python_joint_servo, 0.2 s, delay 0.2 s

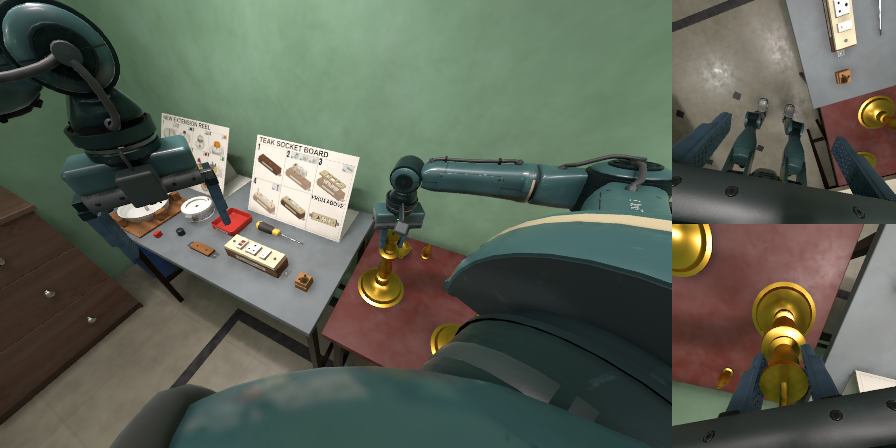R joints 49 81 -62 113 79 -80 -118, 367 -395 218, 0 0 -100, 51 86 0, 37. L joints 107 17 -86 94 -73 97 -101, 416 14 442, 0 0 -100, 0 -100 0, 110. Torso joints 480. Base. Camera 99 -45 674, 61 -40 -68, -54 -84 0
right.servo_j([0.852, 1.416, -1.085, 1.977, 1.386, -1.404, -2.054])
right.gripper.move(0.037)
left.servo_j([1.870, 0.297, -1.506, 1.639, -1.272, 1.700, -1.771])
left.gripper.move(0.110)
torso.move(0.480)
base.move(0.000, 0.000, 0.000)

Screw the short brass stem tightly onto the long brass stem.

right.servo_j([0.820, 1.414, -1.050, 1.977, 1.382, -1.409, -1.233])
right.gripper.move(0.024)
